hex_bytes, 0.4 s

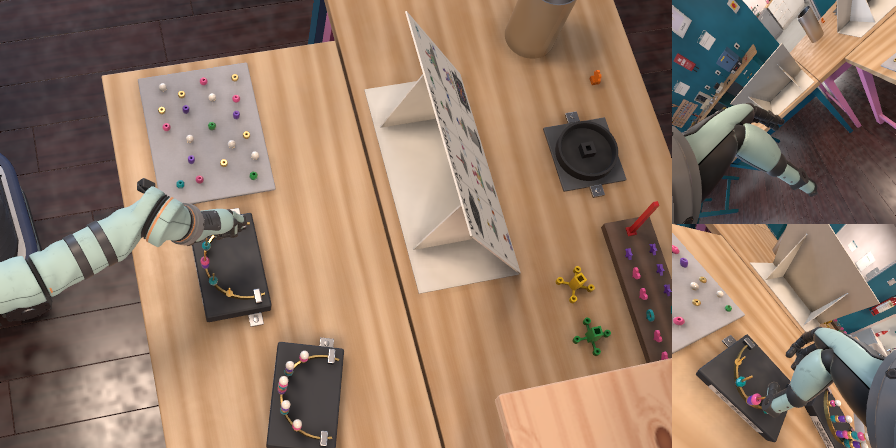R -36 1757 689, 0 100 0, 95 0 30, 28, tips 13 11 92, 13 66 92, 5 37 62. L -310 1559 1345, 0 100 0, -94 0 -34, 81, tips 13 10 103, 18 -89 104, 3 -90 105. Base. Camera 1874, 9 92 38, 100 -9 0

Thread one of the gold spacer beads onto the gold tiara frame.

B2E9188A77FB7FB9FECB28028217FE80C7B58038008008007FB7FE801800800800000800800800800800800800800800800800800
